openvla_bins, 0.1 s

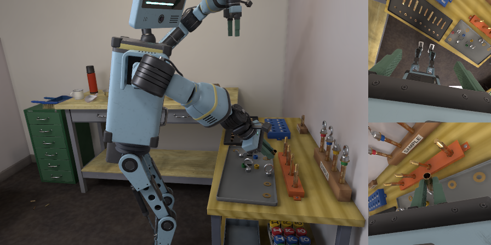R 307 109 975, 71 61 35, -30 71 -63, 14. L 239 -431 1324, 6 95 32, 10 31 -95, 110. Base. Camera 558, -6 -95 -31

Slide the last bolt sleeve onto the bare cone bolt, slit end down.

138 121 129 113 115 111 20 128 128 128 128 128 128 255 128 128 128
